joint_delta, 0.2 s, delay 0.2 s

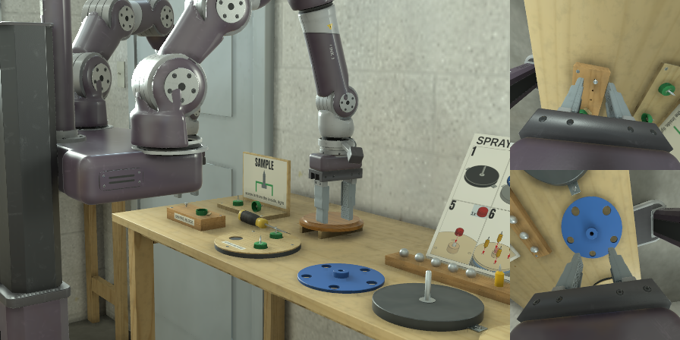R joints 8 35 12 116 0 17 -90, 403 -235 128, 0 0 -100, -99 14 0, 48. L joints 27 38 36 81 0 26 -116, 423 372 71, -1 0 -100, 100 1 -1, 42. Torso joints 826. Base. Camera -526 -1237 447, 58 80 -17, 81 -59 1

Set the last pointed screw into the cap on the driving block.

L501531503480500487499482 B500500500
